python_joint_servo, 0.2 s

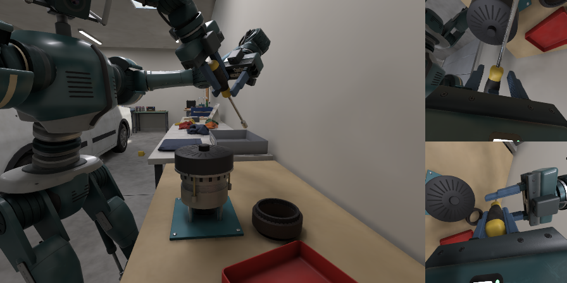R joints 111 33 -90 105 -82 55 -70, 479 20 379, 35 58 -74, 40 62 68, 29. L joints 95 26 -79 69 -48 91 109, 490 38 351, -34 -62 -71, 87 -49 0, 52. Torso joints 403. Base. Camera 595 -518 327, -24 95 -19, 97 24 0
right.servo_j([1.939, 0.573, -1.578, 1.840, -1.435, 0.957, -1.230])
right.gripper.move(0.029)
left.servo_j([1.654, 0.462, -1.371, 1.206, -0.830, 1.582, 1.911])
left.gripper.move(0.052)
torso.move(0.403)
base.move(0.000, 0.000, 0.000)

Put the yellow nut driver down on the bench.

right.servo_j([1.939, 0.574, -1.578, 1.841, -1.436, 0.955, -1.229])
right.gripper.move(0.000)
left.servo_j([1.653, 0.464, -1.370, 1.210, -0.832, 1.579, 1.909])
